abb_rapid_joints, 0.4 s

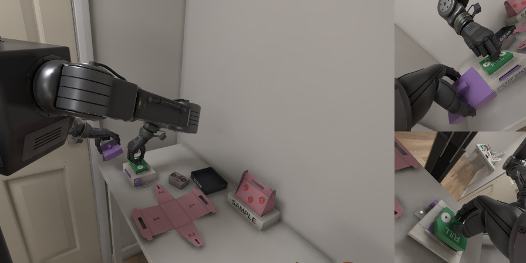R joints 65 30 -93 74 107 -71 -106, 469 -104 87, 12 0 -99, -76 64 -9, 7, tips 12 29 104, 19 48 105, 5 48 105, -9 35 47, -18 35 43. L joints 10 24 -35 107 27 -43 -1, 485 39 114, 26 -23 -94, -72 60 -34, 69, tips 14 2 104, 20 -80 105, 5 -80 106, -9 -36 47, -19 -35 43. Torso joints 891. Base. Camera -305 -516 639, 89 19 -42, 25 -96 9
T_ROB_R: MoveAbsJ [65.4,29.7,-93.1,73.6,106.9,-70.8,-106.0], vmax, fine, tool0;
T_ROB_R: g_MoveTo 7.2;
T_ROB_R: Set_thumb [11.9,28.6,104.1];
T_ROB_R: Set_index [19.2,48.5,105.1];
T_ROB_R: Set_middle [5.1,48.4,104.9];
T_ROB_R: Set_ring [-8.7,35.1,47.4];
T_ROB_R: Set_little [-18.3,34.9,42.9];
T_ROB_L: MoveAbsJ [9.7,24.5,-35.4,107.4,26.6,-42.8,-0.5], vmax, fine, tool0;
T_ROB_L: g_MoveTo 69.1;
T_ROB_L: Set_thumb [13.6,1.9,104.4];
T_ROB_L: Set_index [19.6,-79.7,105.4];
T_ROB_L: Set_middle [5.2,-79.8,105.5];
T_ROB_L: Set_ring [-8.9,-35.6,47.1];
T_ROB_L: Set_little [-18.5,-35.4,42.8];
Set_torso [890.6];
Set_base [0.0,0.0,0.0];

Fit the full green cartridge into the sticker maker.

T_ROB_R: MoveAbsJ [64.8,28.1,-92.6,70.0,108.5,-72.6,-107.9], vmax, fine, tool0;
T_ROB_R: g_MoveTo 0.0;
T_ROB_R: Set_thumb [14.3,41.8,99.4];
T_ROB_R: Set_index [18.2,41.6,102.8];
T_ROB_R: Set_middle [4.6,42.1,102.1];
T_ROB_R: Set_ring [-8.9,35.2,47.3];
T_ROB_R: Set_little [-18.0,34.9,42.7];
T_ROB_L: MoveAbsJ [9.6,24.5,-35.4,107.6,26.6,-42.8,-0.5], vmax, fine, tool0;
T_ROB_L: g_MoveTo 54.4;
T_ROB_L: Set_thumb [14.8,-39.1,99.4];
T_ROB_L: Set_index [19.3,-57.5,105.2];
T_ROB_L: Set_middle [4.0,-58.9,102.3];
T_ROB_L: Set_ring [-8.6,-35.4,46.9];
T_ROB_L: Set_little [-18.2,-35.4,42.8];
Set_base [-0.1,0.0,0.0];
